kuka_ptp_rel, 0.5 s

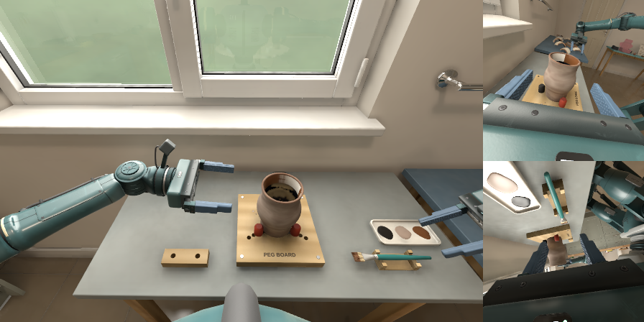R joints 94 92 -113 89 143 -80 73, 341 -413 122, 2 78 -62, -100 2 0, 60. L joints 47 48 -62 102 142 -44 97, 434 31 175, -1 -99 -12, -100 1 0, 110. Torso joints 321. Base. Head 0 40. Camera 114 0 519, 77 0 -64, 0 -100 0

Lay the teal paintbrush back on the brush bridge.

R: PTP_REL {A1 0.09, A2 0.20, A3 0.31, A4 -0.01, A5 -0.12, A6 -0.39, A7 0.20}
